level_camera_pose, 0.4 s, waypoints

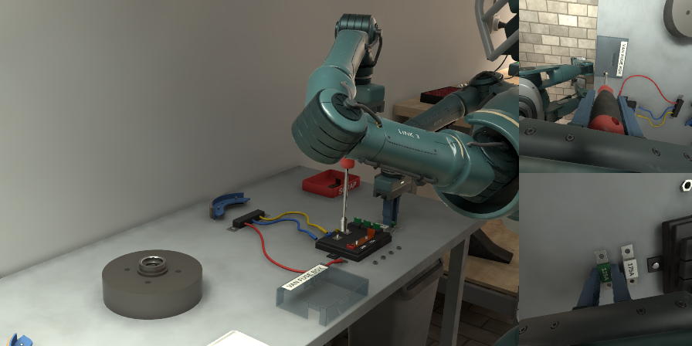R 342 638 1582, 0 100 0, -63 0 -78, 18. L 171 341 1199, 0 100 0, -69 0 73, 34. Base. Camera 652, 1 31 95, 100 -2 0
R585660645500600500437500422018 L543585550500600500431500573034 B500500500

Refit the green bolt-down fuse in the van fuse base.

R585658645500600500437500423011 L543585550500600500431500573000
